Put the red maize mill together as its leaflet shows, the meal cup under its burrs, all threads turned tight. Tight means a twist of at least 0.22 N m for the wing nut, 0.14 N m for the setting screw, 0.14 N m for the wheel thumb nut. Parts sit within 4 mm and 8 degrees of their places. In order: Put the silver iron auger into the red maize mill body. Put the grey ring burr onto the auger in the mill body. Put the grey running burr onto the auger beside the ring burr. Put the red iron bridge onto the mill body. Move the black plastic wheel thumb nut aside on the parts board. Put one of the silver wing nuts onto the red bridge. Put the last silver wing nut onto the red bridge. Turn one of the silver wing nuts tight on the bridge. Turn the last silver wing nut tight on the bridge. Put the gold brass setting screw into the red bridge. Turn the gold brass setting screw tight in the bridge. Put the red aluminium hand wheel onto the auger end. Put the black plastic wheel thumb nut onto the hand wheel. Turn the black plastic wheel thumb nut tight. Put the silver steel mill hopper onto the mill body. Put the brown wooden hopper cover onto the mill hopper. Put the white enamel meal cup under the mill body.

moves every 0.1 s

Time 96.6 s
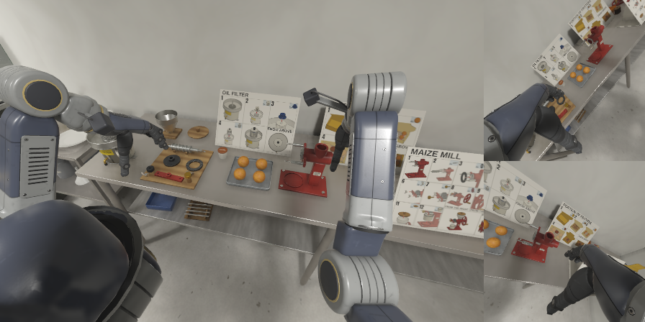C542 R564587354500600500553500585096t515488623i521606624m504606625r487607622l472604602e547594280 L441584347500600500447500415096t515512623i521394624m504394625r487393622l472396602e400596292 E532542

R500499498 L500499498
hold
L500501498499500500500
L500505497498499500500
L499509496497498499500
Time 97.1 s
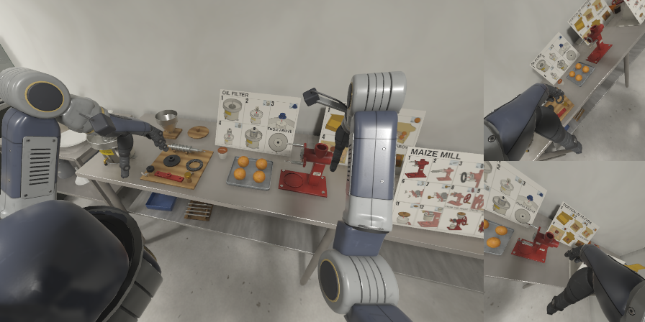C542 R564587353500600500553500585096t515488623i521606624m504606625r487607622l472604602e547593280 L441585347500600498448498415096t515512623i521394624m504394625r487393622l472396602e400596291 E532542

L498512495495498499500
L498515495494498498500e499504491
L498519494493498498500e499505488
L498522491491497498500e501507488
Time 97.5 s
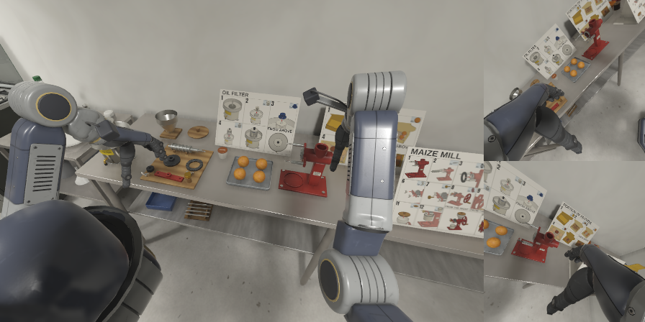C542 R564587353500600500553500585096t515488623i521606624m504606625r487607622l472604602e547593280 L440594344503599487451490414096t515512623i521394624m504394625r487393622l472396602e400599287 E532542

L498525489489496497500e502509487
L499528488488496496500e502510485
L500531486488496496500e503511484
L501533484487496496500e504512482
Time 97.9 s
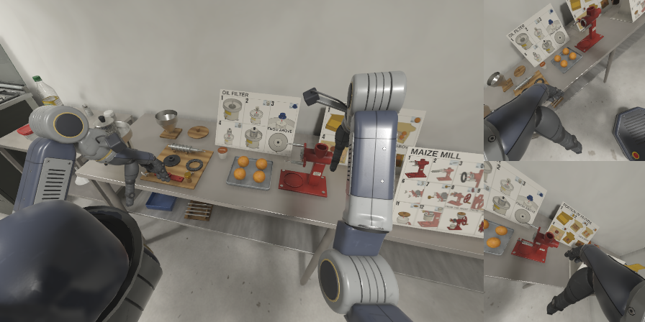C542 R564587354500600500553500585096t515488623i521606624m504606625r487607622l472604602e547593280 L440605339509595472455479414096t515512623i521394624m504394625r487393622l472396602e401604280 E532542

L503534481485496495500e506512482
L506536479484495494500e507513481
L509537477484495494500e508514479
L512537474484496493500e510514479
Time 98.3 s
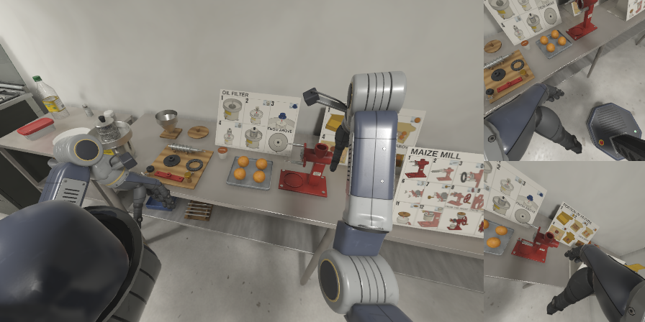C542 R564587354500600500553500585096t515488623i521606624m504606625r487607622l472604602e547594280 L443623328521583448458460419096t515512623i521394624m504394625r487393622l472396602e404610271 E532542

L516536472483497493500e512514479
L520536470482497492500e514514480
L524534469482497491500e516515480
L528531468483497491500e517515481
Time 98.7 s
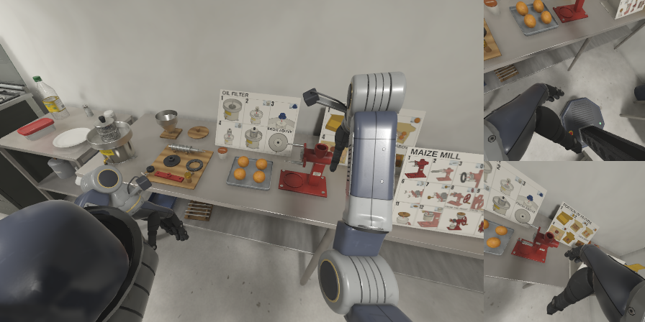C542 R564587354500600500553500585096t515488623i521606624m504606625r487607622l472604602e547594280 L453638315534562429455444430096t515512623i521394624m504394625r487393622l472396602e410616262 E532542

L533528467483498490500e519515482
L537525468483499490500e522515484
L541520469484500489500e523515486
L544515469484501489500e525514488
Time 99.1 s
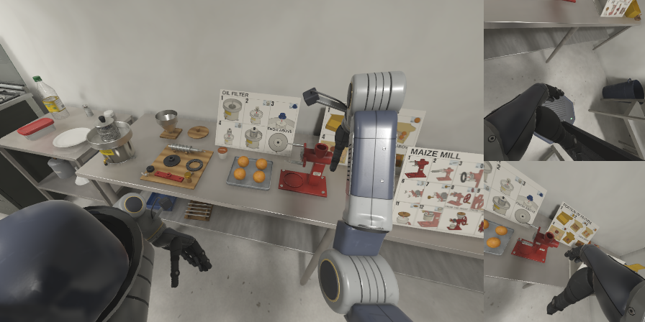C542 R564587354500600500553500585096t515488623i521606624m504606625r487607622l472604602e546593280 L470647301543535417446436445096t515512623i521394624m504394625r487393622l472396602e420623254 E532542

L547511471485502489500e526514490
L549506473487503489500e528513493
L551501476488504489500e529514496
L551497478489505489500e530513499
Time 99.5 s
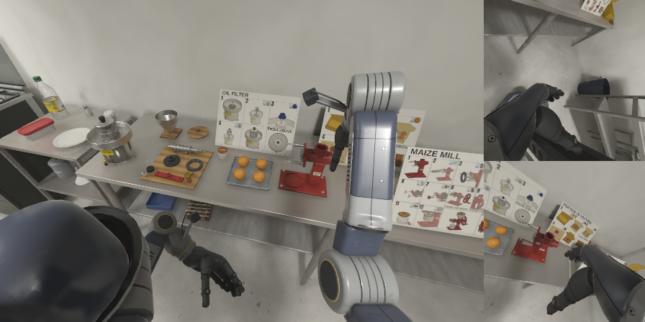C542 R564587354500600500553500585096t515488623i521606624m504606625r487607622l472604602e546593280 L492649289542509410432437462096t515512623i521394624m504394625r487393622l472396602e432629250 E532542

L550492481491506489500e530512501
L549488484492506490500e530511505
L548485486494507491500e530510508
L545483488496508492500e529509511
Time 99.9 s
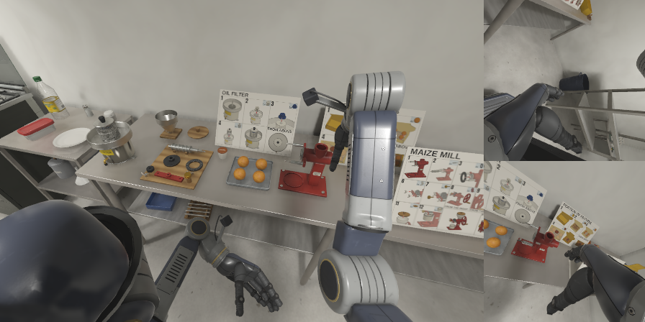C542 R564587354500600500553500585096t515488623i521606624m504606625r487607622l472604602e546593280 L513643282532493405420445477096t515512623i521394624m504394625r487393622l472396602e445634252 E532542

L542481490497508493500e527508514
L539480492498508494500e525507516
L535480494500509495500e524505519
L530481495502509496500
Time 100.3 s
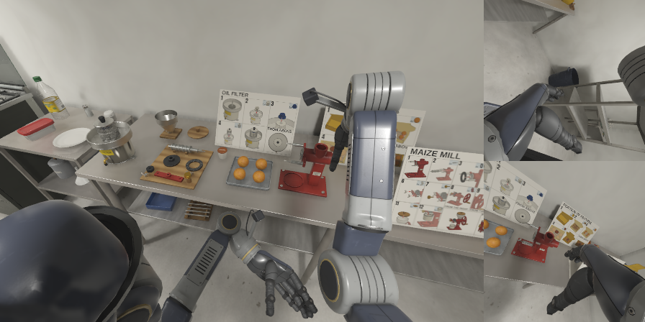C542 R564587354500600500553500585096t515488623i521606624m504606625r487607622l472604602e546594280 L529634280518489402413452490096t515512623i521394624m504394625r487393622l472396602e456637259 E532542

L527482496503509498500
L523485496504509499500e516502525
L519487497506508501500e513500526
L516490499506507503500e511499528
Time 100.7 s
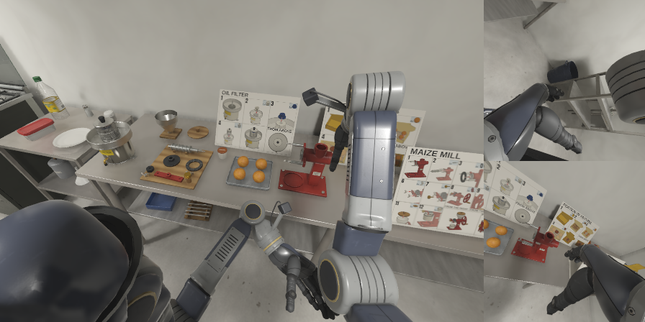C542 R564587354500600500553500585096t515488623i521606624m504606625r487607622l472604602e546593280 L537629279506495400412453497096t515512623i521394624m504394625r487393622l472396602e463637270 E532542

L513493499507508503500e509497528
L509496501507507504500e506496529
L507499502507506506500e504495528
L504502502508506507500e502495528
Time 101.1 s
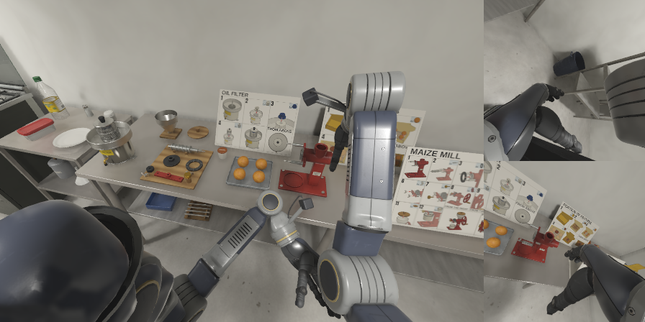C542 R564587354500600500553500585096t515488623i521606624m504606625r487607622l472604602e546593280 L541628280494506400416445502096t515512623i521394624m504394625r487393622l472396602e466636282 E532542

L501504503508505507500e499493527
L499506505508504508500e497493525
L497508505507504509500e497492524
L495510506507504509500e495492523
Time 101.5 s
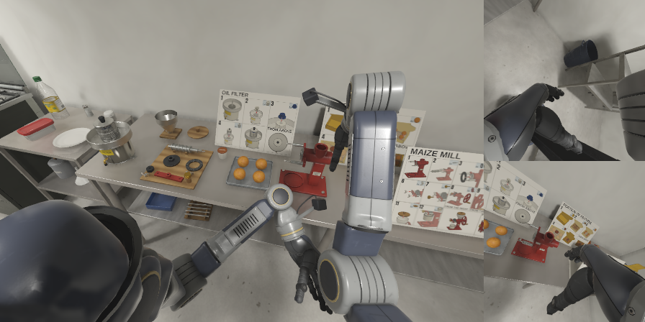C542 R564587353500600500553500585096t515488623i521606624m504606625r487607622l472604602e546593280 L540631282485516402424435501096t515512623i521394624m504394625r487393622l472396602e465633293 E532542

L493510507507503508500e494491522
L492511507507502508500e493491520
L491511507506502509500e493492518
L491511506505502509500e494492517
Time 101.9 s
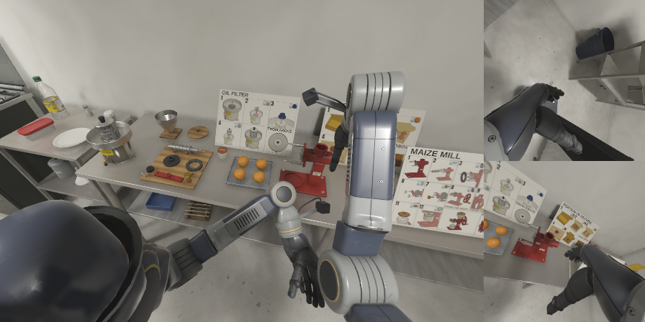C542 R564587353500600500553500585096t515488623i521606624m504606625r487607622l472604602e546594280 L537636285480522405432427497096t515512623i521394624m504394625r487393622l472396602e462629301 E532542

L491511506505501508500e493492515
L491510506505501507500e493492513
L491508506504501506500e494493511
L492507505504500505500e495494510
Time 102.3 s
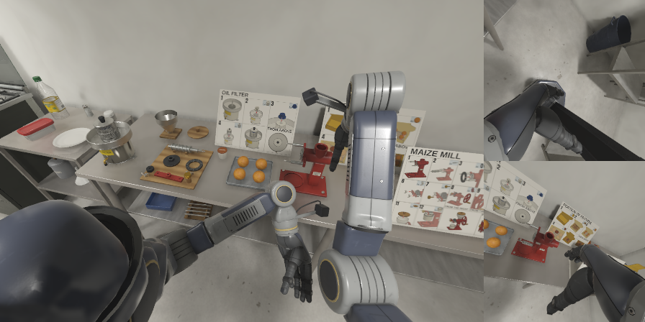C542 R564587353500600500553500585096t515488623i521606624m504606625r487607622l472604602e546593280 L532641289476526407441420493096t515512623i521394624m504394625r487393622l472396602e459626306 E532542

L493507503503500505500e496495508
L494505503502501504500e497495507
L496504502502501503500e498496505
L498502501e499497503
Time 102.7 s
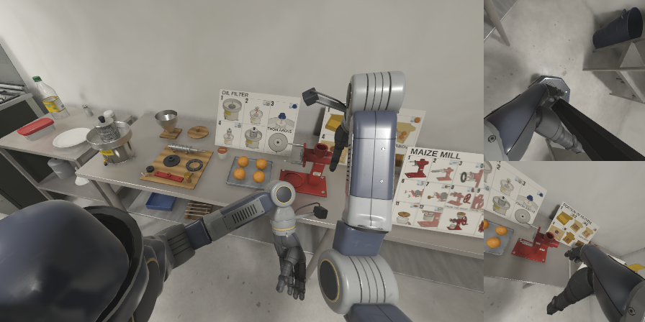C542 R564587353500600500553500585096t515488623i521606624m504606625r487607622l472604602e546593280 L530643291474528408445417491096t515512623i521394624m504394625r487393622l472396602e457625309 E532542

L499500499501500501500e500499502
Le500499502
hold
L500500499
hold
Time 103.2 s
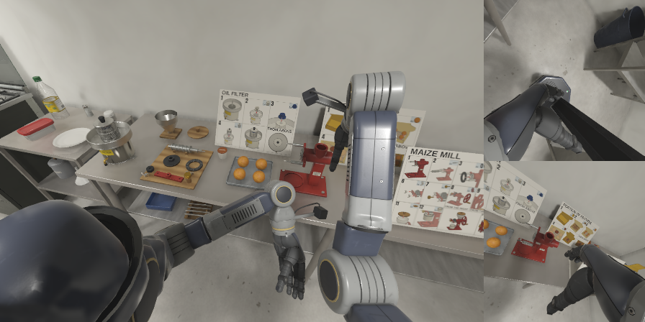C542 R564587353500600500553500585096t515488623i521606624m504606625r487607622l472604602e546593280 L530644291473528408446417490096t515512623i521394624m504394625r487393622l472396602e457624309 E532542

L500499500
L500496505502498499500
L500490515506496497500
L499484527511495494500e490488515
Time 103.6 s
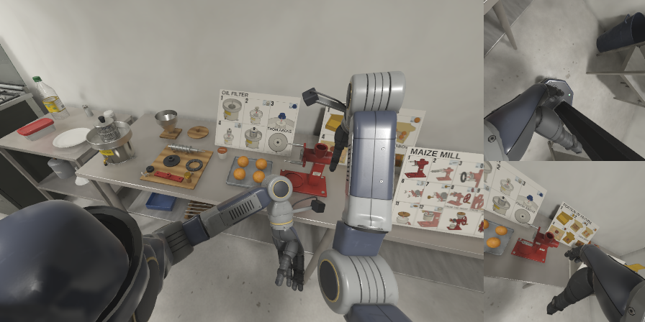C542 R564587353500600500553500585096t515488623i521606624m504606625r487607622l472604602e546593280 L530642294477533408445418485096t515512623i521394624m504394625r487393622l472396602e456624310 E532542

L496477537515494493500e484482521
L492471544518492492500e479478522
L487465548521491491500e473474521
L481460549525491492500e467469520
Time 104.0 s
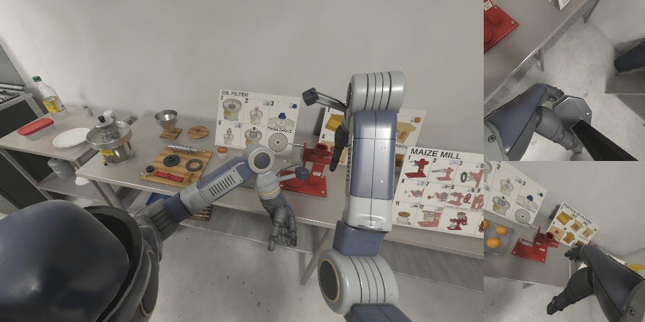C542 R564587353500600500553500585096t515488623i521606624m504606625r487607622l472604602e546593279 L526629317495562422438437453096t515512623i521394624m504394625r487393622l472396602e447614319 E532542

L475457546527491493500e463465517
L471456541527492494500e459461512
L467456534527493496500e457458507
L466459526527494499500e458457501
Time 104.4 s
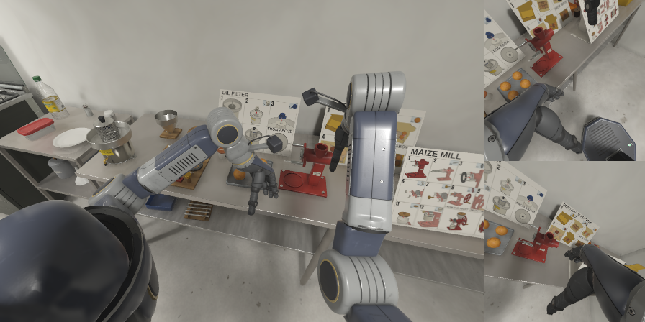C542 R564587353500600500553500585096t515488623i521606624m504606625r487607622l472604602e546593279 L513610336508589455442467426096t515512623i521394624m504394625r487393622l472396602e429597324 E532542

L467463518526495501500e460458495
L468469511523497503500e463459490
L471475506520498504500e469463487
L476481502516499505500e475468487
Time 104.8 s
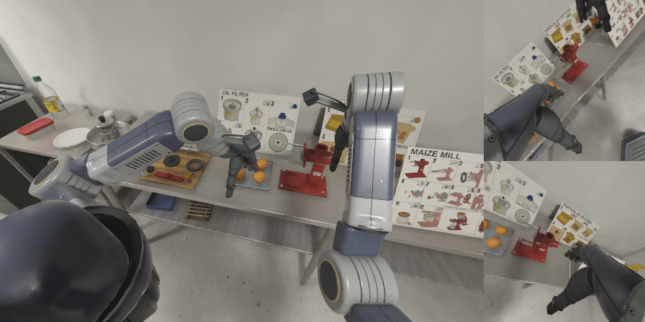C542 R564587353500600500553500585096t515488623i521606624m504606625r487607622l472604602e546594280 L501599342506599484446490416096t515512623i521394624m504394625r487393622l472396602e412580321 E532542

L481486499512499505500e481472488
L486490497509499504500e485478489
L491494497506500503500e490487492
L496497498
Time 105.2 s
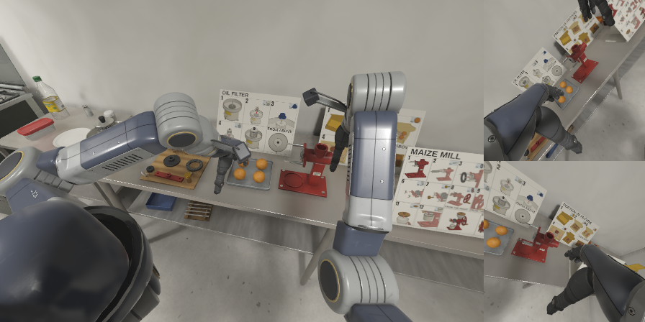C542 R564587353500600500553500585096t515488623i521606624m504606625r487607622l472604602e546594280 L494595343500600500447500415096t515512623i521394624m504394625r487393622l472396602e406570316 E532542

hold
hold
hold
hold
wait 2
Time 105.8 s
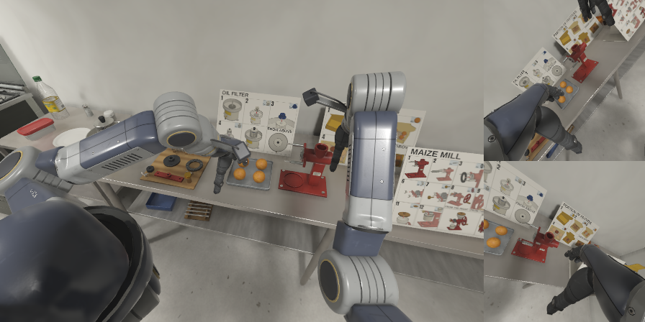C542 R564587353500600500553500585096t515488623i521606624m504606625r487607622l472604602e546594280 L494595343500600499447499415096t515512623i521394624m504394625r487393622l472396602e405570316 E532542

L501499497
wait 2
L500499498
hold
E499500
E484504
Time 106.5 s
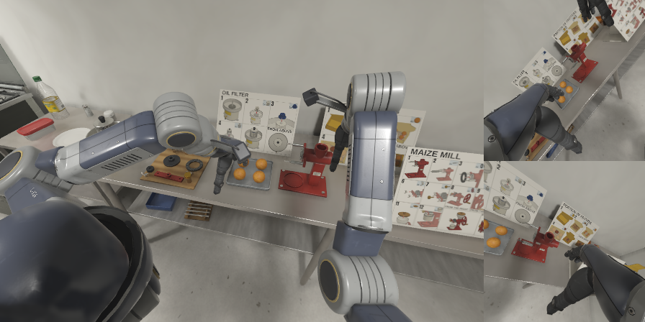C542 R564587353500600500553500585096t515488623i521606624m504606625r487607622l472604602e546594280 L494595342500600499447499415096t515512623i521394624m504394625r487393622l472396602e405570316 E532542

E455511
E423520
E402525
E400525
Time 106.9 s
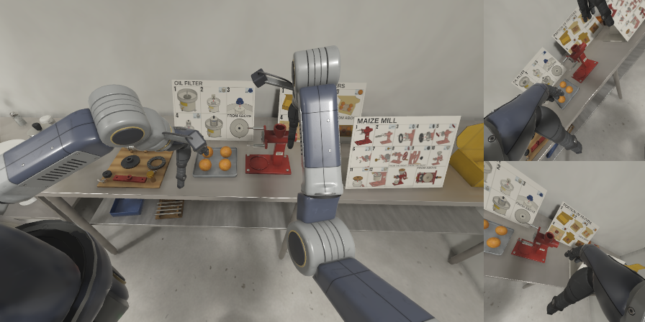C546 R529586367500600500528500596096t515488623i521606624m504606625r487607622l472604602e531592291 L464593337500600499471499404096t515512623i521394624m504394625r487393622l472396602e386568288 E516546

E419520
hold
hold
hold
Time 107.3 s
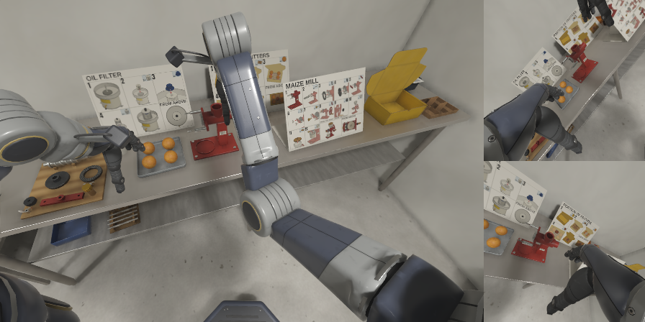C550 R492585370500600500502500600096t515488623i521606624m504606625r487607622l472604602e514591298 L437592325500600499498499400096t515512623i521394624m504394625r487393622l472396602e375567257 E501550

hold
hold
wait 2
B501500501
B506501506
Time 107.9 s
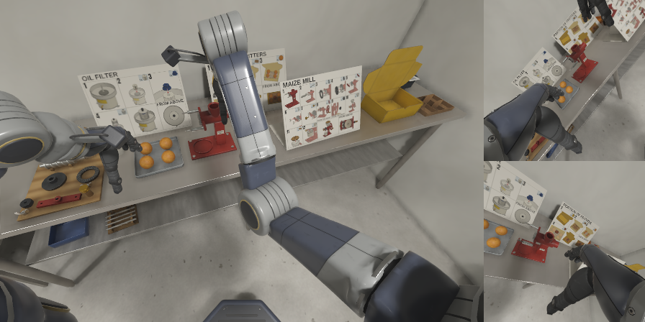C550 R490584370500600500501500600096t515488623i521606624m504606625r487607622l472604602e513591298 L436592324500600499499499400096t515512623i521394624m504394625r487393622l472396602e374567255 E500550

B514502515
B522503525
L500501503500500500500 B530505533
B537507540
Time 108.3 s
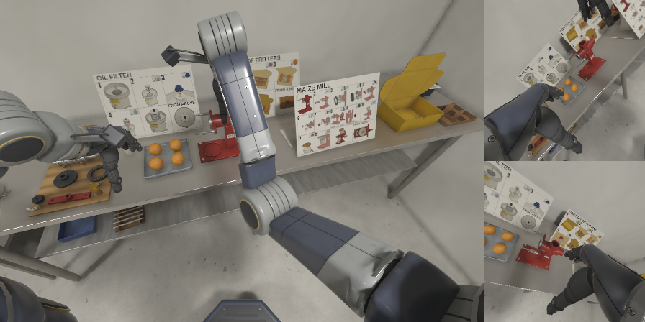C550 R490584371500600500501500600096t515488623i521606624m504606625r487607622l472604602e512591301 L435592325500600500499500400096t515512623i521394624m504394625r487393622l472396602e373567257 E500550

B543508547
B548508553
B551509556
B553510559
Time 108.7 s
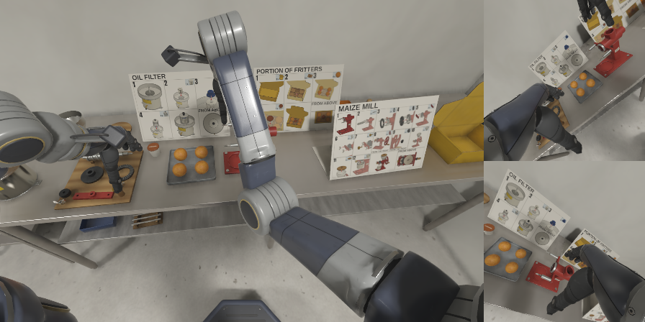C550 R490585370500600500501500600096t515488623i521606624m504606625r487607622l472604602e513591298 L436592324500600500499500400096t515512623i521394624m504394625r487393622l472396602e374567255 E500550

L501499498 B554510560
B553510559
B551510556
B548509552
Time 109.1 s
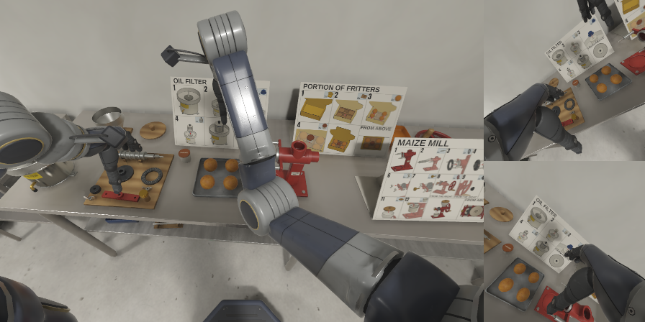C550 R490585370500600500501500600096t515488623i521606624m504606625r487607622l472604602e513591297 L436592324500600499499499400096t515512623i521394624m504394625r487393622l472396602e374567254 E500550

B543508548
B537506542
B531505534
B523503525
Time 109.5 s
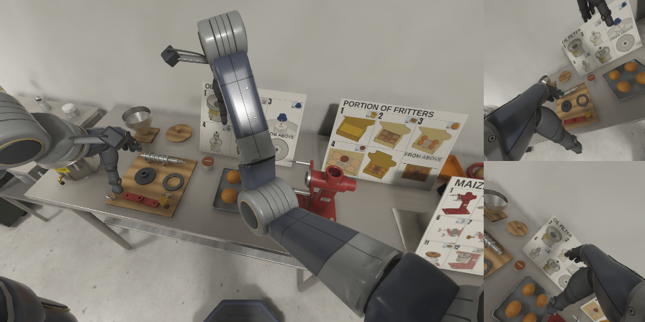C550 R490585370501600500501500600096t515488623i521606624m504606625r487607622l472604602e513591299 L436592323500600499499499400096t515512623i521394624m504394625r487393622l472396602e374567254 E500550

B515502516
hold
hold
hold
